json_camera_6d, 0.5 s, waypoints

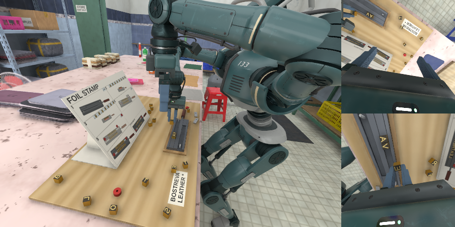R 7 28 762, -6 87 48, -99 -11 7, 17. L -23 -46 438, -6 87 48, 9 48 -87, 110. Base. Camera 480, 6 -87 -48
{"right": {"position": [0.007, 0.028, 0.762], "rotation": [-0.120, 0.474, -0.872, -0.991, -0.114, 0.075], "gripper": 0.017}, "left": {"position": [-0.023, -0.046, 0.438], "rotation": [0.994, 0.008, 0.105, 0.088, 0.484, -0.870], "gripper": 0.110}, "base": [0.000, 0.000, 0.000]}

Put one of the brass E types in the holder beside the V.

{"right": {"position": [0.025, 0.048, 0.729], "rotation": [-0.182, 0.465, -0.866, -0.981, -0.142, 0.130], "gripper": 0.009}, "left": {"position": [-0.022, -0.046, 0.438], "rotation": [0.994, 0.009, 0.105, 0.088, 0.485, -0.870], "gripper": 0.110}, "base": [0.000, 0.000, 0.000]}
